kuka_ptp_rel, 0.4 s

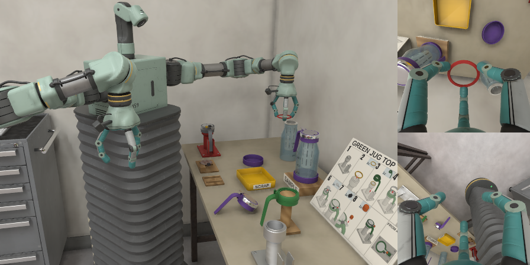R joints 97 66 -77 121 -126 133 25, 388 -329 340, 0 0 -100, -96 28 0, 78, tips 0 -47 146, 41 24 146, -40 24 146. L joints 83 72 -72 88 -138 127 148, 456 511 280, 0 0 -100, -100 3 0, 58, tips 0 37 147, 32 -18 146, -33 -19 146. Torso joints 445. Base. Camera 1096 -876 707, -60 73 -32, 78 63 -1

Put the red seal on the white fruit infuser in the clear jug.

R: GRIP(78.3)
L: PTP_REL {A1 0.78, A2 2.65, A3 -0.21, A4 -15.84, A5 -1.92, A6 -1.60, A7 -6.24}
L: GRIP(43.7)
